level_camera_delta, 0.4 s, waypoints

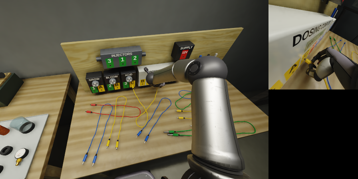R 153 544 532, -19 90 40, 96 7 28, 2, tips 16 28 91, 15 47 92, 5 38 53, -9 37 47. Base. Head -12 48. Camera 602, 0 74 67, 100 0 0

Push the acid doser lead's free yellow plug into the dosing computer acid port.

R492498512500500500498t502518489i504484488m500500500r500499500 B500500500 E503499
